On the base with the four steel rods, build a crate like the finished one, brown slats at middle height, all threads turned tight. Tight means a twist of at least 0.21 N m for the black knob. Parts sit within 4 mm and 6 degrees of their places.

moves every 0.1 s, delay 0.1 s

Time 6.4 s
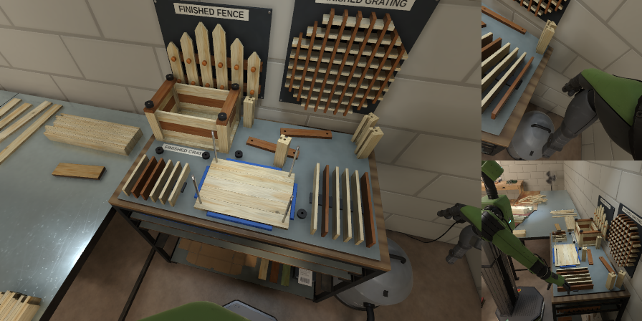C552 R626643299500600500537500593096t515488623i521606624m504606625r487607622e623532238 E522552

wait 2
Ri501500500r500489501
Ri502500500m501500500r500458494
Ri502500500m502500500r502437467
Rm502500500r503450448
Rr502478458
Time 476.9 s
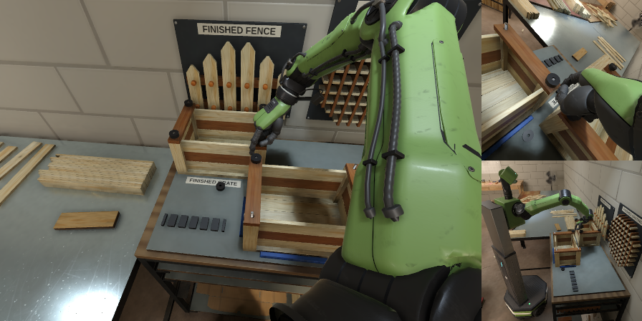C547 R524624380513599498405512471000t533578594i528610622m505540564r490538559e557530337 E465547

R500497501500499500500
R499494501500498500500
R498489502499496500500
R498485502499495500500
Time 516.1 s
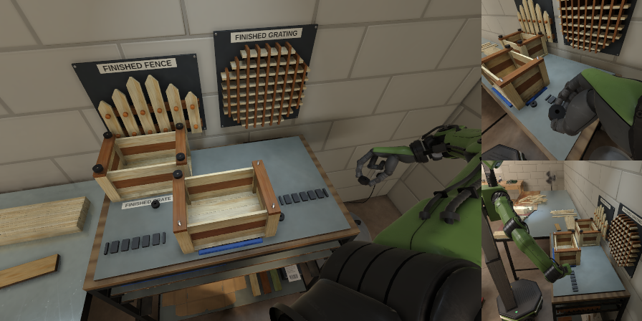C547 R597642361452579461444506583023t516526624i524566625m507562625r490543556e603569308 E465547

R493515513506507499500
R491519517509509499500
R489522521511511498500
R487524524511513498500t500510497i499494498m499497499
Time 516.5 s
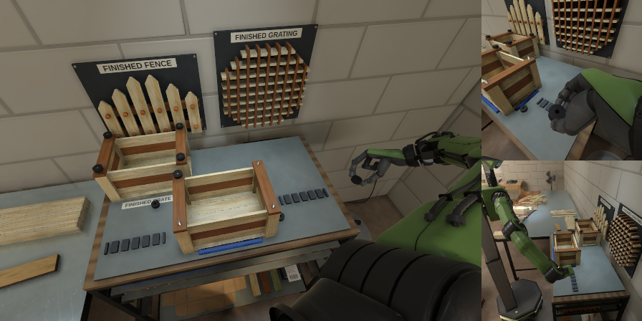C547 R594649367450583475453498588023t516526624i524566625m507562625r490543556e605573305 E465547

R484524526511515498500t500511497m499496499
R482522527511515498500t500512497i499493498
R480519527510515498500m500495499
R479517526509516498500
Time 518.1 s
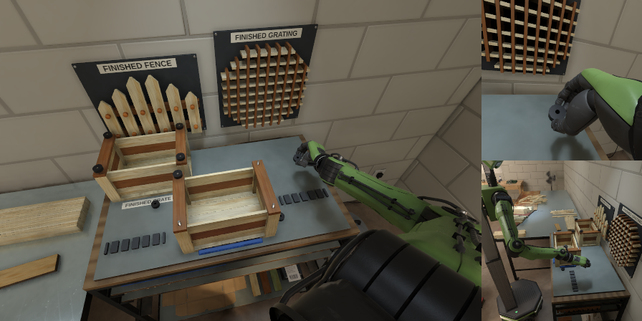C547 R554662403469585542534469589023t515526624i524566625m506563626r490543556e592608298 E465547

R470484500497513502500t501509498i499494498m500496498
R470483497496512502500t501511497
R470481494495511502500t501512497i499493498m500495498
R470480491495510502500
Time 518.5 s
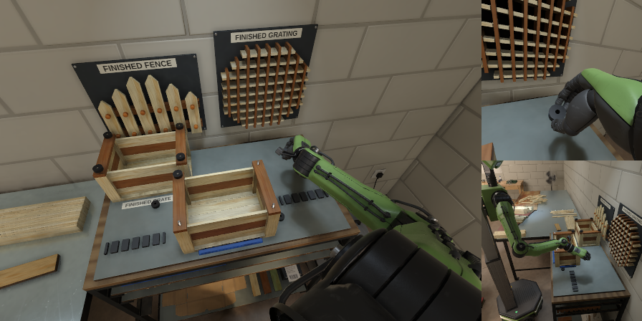C547 R542655403474586543551474582023t515526624i524566625m506562625r490543556e582616300 E465547

R470479488494509503500
R470478486493509503500
R471477482492508503500t501511498m500496499
R471478479491507503500t501508498i499495499m500497499
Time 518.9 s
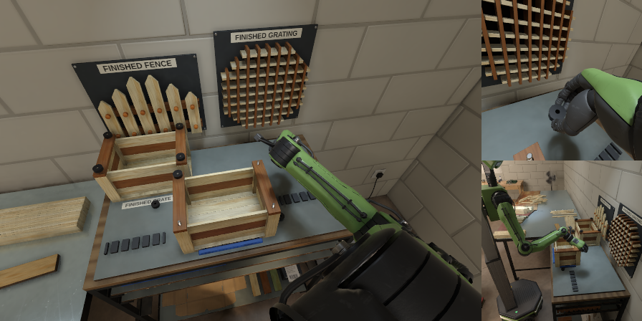C547 R529645397476589538563484576022t515526624i524566625m507562625r490543556e571622304 E465547

R474488479491506504500t501509498
R479502482492504504500t501511497i499494498m500496498
R487510488495501503500t500509498
R495512494498500502500t500508499i499495499m500497499
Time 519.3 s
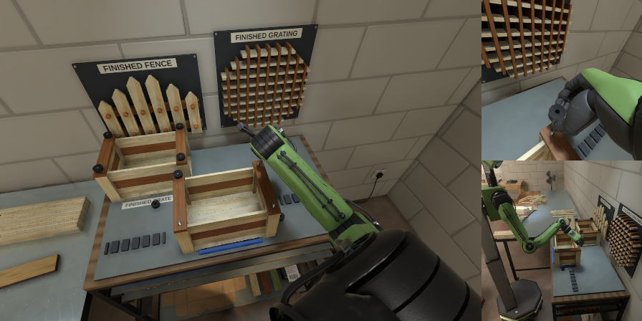C547 R519642389473592530569497572023t515526624i524566625m507562625r490543556e562626304 E465547

R499512498499500501500t500508498
R500510500t501509498
R499506500
R499503500500500500500
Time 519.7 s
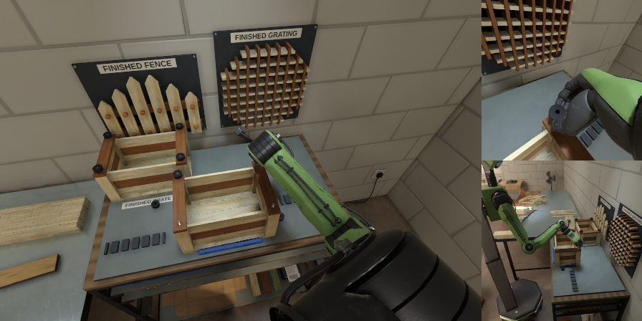C547 R519647388472592528569499573023t515526624i524566625m507563625r490543556e562627303 E465547

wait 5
R500499500
hold
hold
R500500500
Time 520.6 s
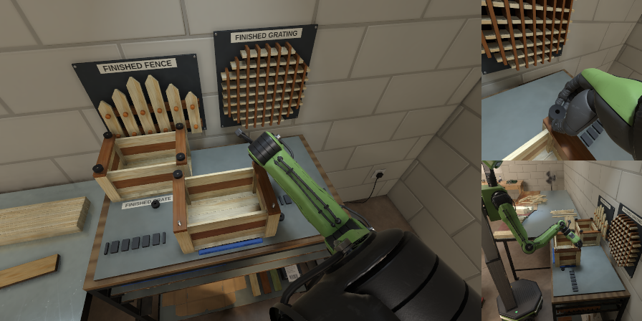C547 R519647388472592528569499573023t515526624i524566625m507563625r490543556e562627303 E465547

R500502500
R501504500500499499500
R500505500
R500505500500499500500
R500505500500499500500
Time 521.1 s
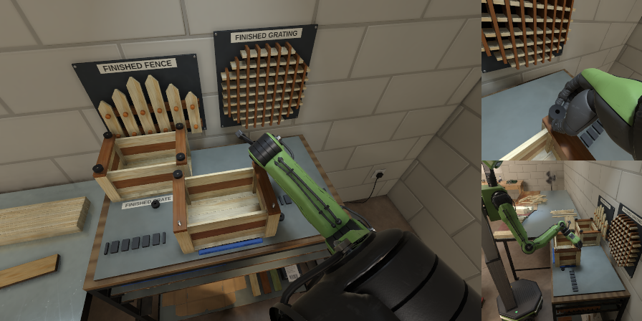C547 R519649388472592528568499574023t515526624i524566625m507563625r490543556e562627302 E465547

R500504500
R500503500
hold
hold
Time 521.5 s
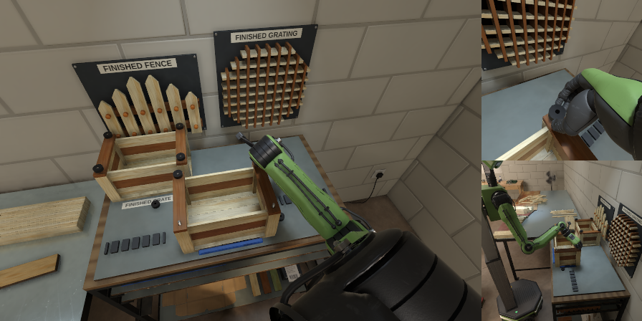C547 R519650388472592527567499574023t515526624i524566625m507563625r490543556e563627302 E465547

hold
R500503500500499500500
R500505500
R500504499500499500500
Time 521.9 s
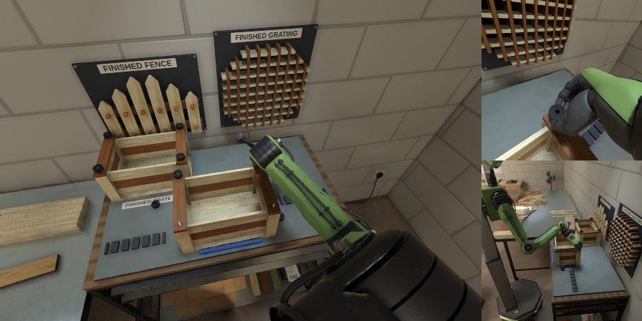C547 R519651388472592527566499575023t515526624i524566625m507563625r490543556e563628301 E465547

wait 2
Rt500504499i500497499m500498499
Rt499500500i500499500m500499500
Rt500498500i500502500m500502500
Rt500497500i500503500m500503500
Rt500496500i500504500m500504500
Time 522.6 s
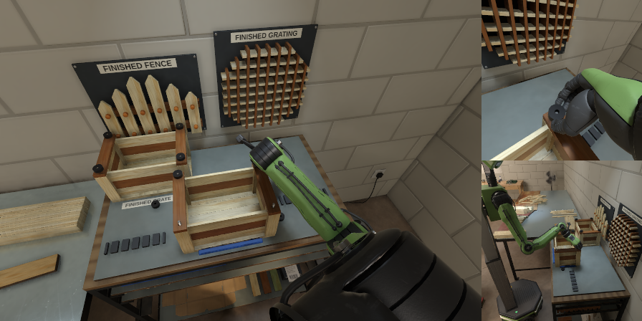C547 R519652388471592527566499575026t516524624i524567626m507563625r490543556e563628301 E465547

Rt500493500i500507500m500511500r500499502
Rt500493500i500509500m500513500r500498506
Rr500497507
Rr500498506
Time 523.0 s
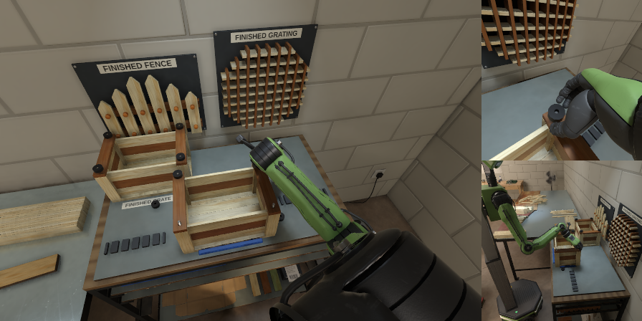C547 R519652388471592527566499575043t515517624i524576626m507576625r490541559e563628301 E465547

Rr500499505
Rr500500503
hold
R500496500
